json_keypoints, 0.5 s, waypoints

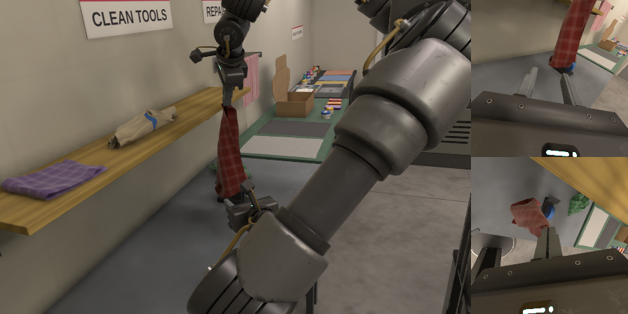R 530 -97 416, 30 -34 -89, 54 -71 45, 2. L 451 60 197, 69 -70 -16, -71 -70 0, 44. Base. Camera 128 759 637, 38 -84 -38, -92 -38 -8
{"right": {"points": [494.3, -56.7, 523.0, 524.5, -89.4, 411.0, 536.1, -104.8, 420.7]}, "left": {"points": [367.4, 144.0, 215.6, 428.1, 37.3, 197.0, 473.4, 82.1, 197.0]}, "base": [0.0, 0.0, 0.000]}

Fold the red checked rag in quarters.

{"right": {"points": [508.4, -53.1, 524.5, 528.3, -90.7, 411.8, 534.8, -107.6, 420.4]}, "left": {"points": [364.3, 115.1, 208.4, 433.5, 13.4, 192.1, 475.2, 61.6, 192.4]}}
